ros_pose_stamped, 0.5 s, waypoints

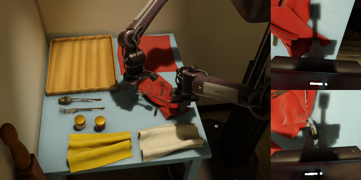R 447 -44 35, 0 -1 -100, 48 88 -1, 12. L 256 50 13, 1 -1 -100, -100 1 -1, 0. Base. Camera 548 809 1039, -8 -65 -75, -99 12 0
right_pose: {position: {x: 0.4466, y: -0.0438, z: 0.0354}, orientation: {x: 0.249, y: 0.968, z: -0.004, w: 0.001}}
right_gripper: {position: 0.0123}
left_pose: {position: {x: 0.2564, y: 0.0498, z: 0.0134}, orientation: {x: 0.705, y: -0.709, z: 0.006, w: 0.001}}
left_gripper: {position: 0.0000}
base: {forward: 0.0000, left: 0.0000, turn_left: 0.000}

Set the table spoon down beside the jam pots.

right_pose: {position: {x: 0.4616, y: -0.0523, z: 0.0369}, orientation: {x: 0.249, y: 0.969, z: -0.003, w: -0.001}}
right_gripper: {position: 0.0100}
left_pose: {position: {x: 0.2552, y: 0.0508, z: 0.0114}, orientation: {x: 0.705, y: -0.709, z: 0.001, w: 0.001}}
left_gripper: {position: 0.0011}
base: {forward: 0.0001, left: 0.0001, turn_left: 0.000}
